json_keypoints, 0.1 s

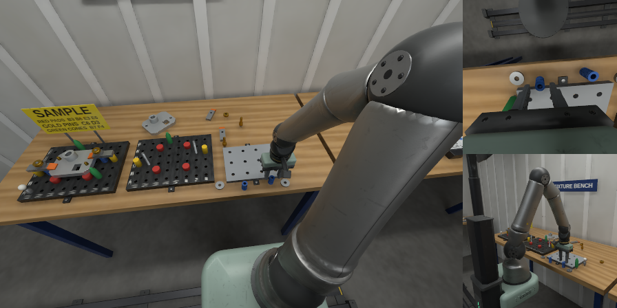R 373 -63 53, 0 0 -100, 0 100 0, 40. Base. Camera 7 141 665, 62 -7 -78, -12 -99 0
{"arm": {"points": [373.3, -63.5, 172.5, 373.3, -93.3, 52.5, 373.3, -33.5, 52.6]}, "base": [0.0, 0.0, 0.000]}

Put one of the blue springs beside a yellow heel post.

{"arm": {"points": [374.2, -63.7, 154.5, 374.3, -93.4, 34.5, 374.3, -33.6, 34.6]}}
